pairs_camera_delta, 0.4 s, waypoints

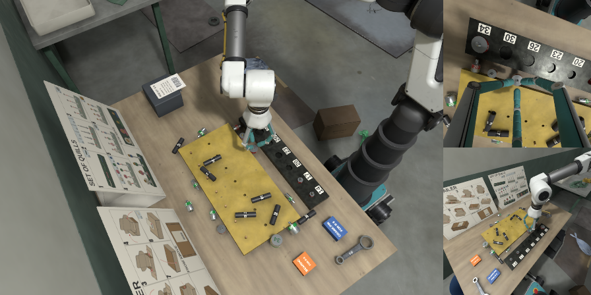R 110 -14 1030, 4 50 87, 34 81 -48, 17, tips 0 -14 200, 13 8 200, -13 7 200. Base. Camera 946, -4 -49 -87

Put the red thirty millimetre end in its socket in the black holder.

position x=+1 y=+12 z=+18 rotation rx=+0.5 ry=+0.1 rz=-0.1 grip=+1 thumb thumb_x=+0 thumb_y=+0 thumb_z=+0 index index_x=+0 index_y=-1 index_z=+0 middle middle_x=+0 middle_y=+0 middle_z=+0 | base forward=+0 left=+0 turn_left=+0.0
